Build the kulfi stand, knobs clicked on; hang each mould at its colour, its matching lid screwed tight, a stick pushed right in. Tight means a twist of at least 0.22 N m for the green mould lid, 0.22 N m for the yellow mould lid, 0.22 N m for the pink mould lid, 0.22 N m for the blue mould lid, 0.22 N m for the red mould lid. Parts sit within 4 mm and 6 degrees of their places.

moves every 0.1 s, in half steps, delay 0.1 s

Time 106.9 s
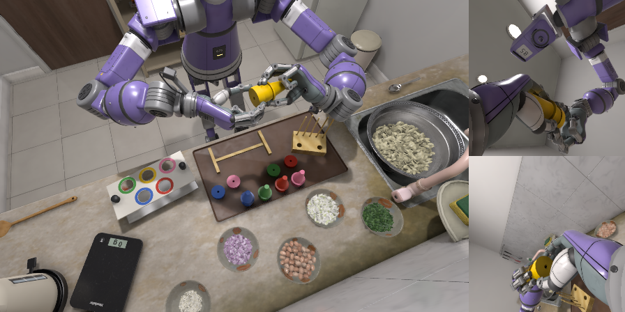C564 R511614345587501550549519415042t514518624i524575626m506575625r490543556e395644370 L519614350411495454535558426033t516479624i523431625m505431624r490457556e587647420

R502500501531500518500 L500500500439500462500
R502500501531500518500 L500500500439500462500
R502500501531500518500 L501498498439500465500
R500498500531500518500 L498498499438500464500
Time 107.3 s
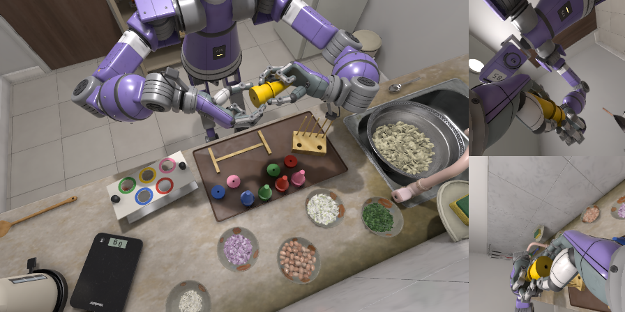C564 R511614345587501550544545422042t514518624i524575626m506575625r490543556e396638367 L519614350411498455544508411033t515479624i523431625m505431624r490457556e586639415

R500500500531498518500 L500498500437500461500e509456501
R502500501531498518500 L500498500439500462500
R502498501531500518500 L500498500438500464500
R502500501531500518500 L500500500439500465500
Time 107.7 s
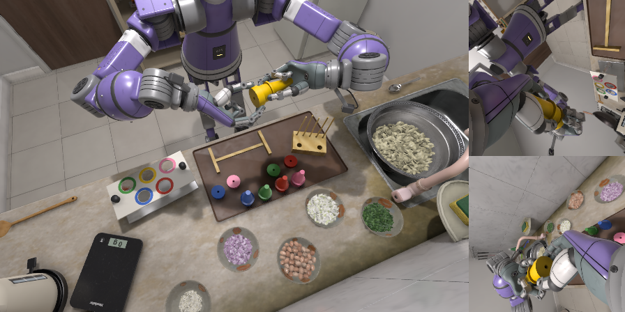C564 R511614345587500550537567436042t514518624i524575626m506575625r490543556e399634365 L519614350410501456539455420033t515479624i523431625m505431624r490457556e588630415

R502500501531500518500 L500500500440500463500t500470491m501515494
R502500501531500518500 L499498502440500463500
R502498501531500518500 L499498502438500464500
R503500499531500518500 L500500500438500464500
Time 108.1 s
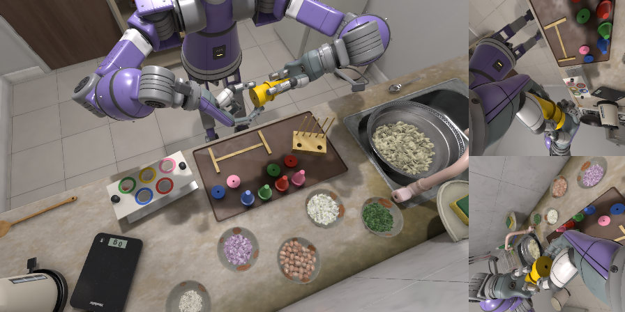C564 R511614345587500550527585454042t514518624i524575626m506575625r490543556e403630362 L519614350411504454522416450033t515479624i523431625m507430624r490457556e591626418

R501500498530500520500 L500500500438500464500
R500500500528500519500t505532491 L499500502439500465500
R502500501529500517500 L499498502439500462500e519492532
R501500498531500518500 L499500502440500463500
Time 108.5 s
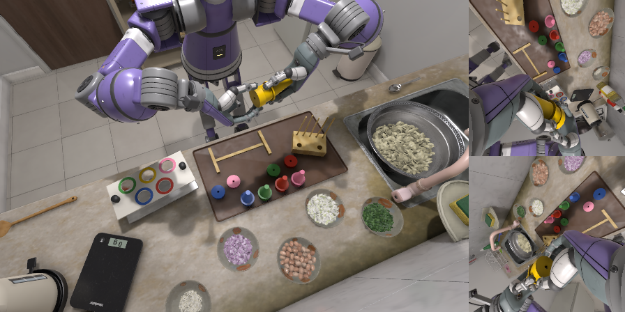C564 R511614345587500550514596475042t514518624i524575626m506575625r490543556e408627360 L519614350413506452496400496033t514479624i524431625m507430624r490457556e595625424

R501498498531500518500 L499500502439500465500
R503502499531500518500 L500502500439500465500
R502500501529500517500t504524495i498487498m499488497 L500500500441500466500
R500500500524500514500t501508499i499496499m500496499 L499500502451500472500
